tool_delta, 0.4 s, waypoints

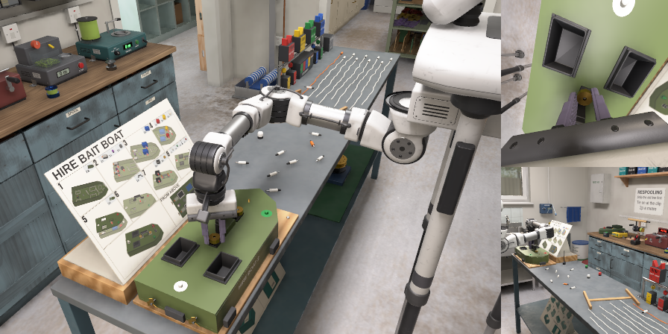R -99 689 749, 0 100 0, -99 0 -13, 27. Base. Camera 790, -1 55 84, 100 2 0

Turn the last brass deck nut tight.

R498503500500500605497 B500500500
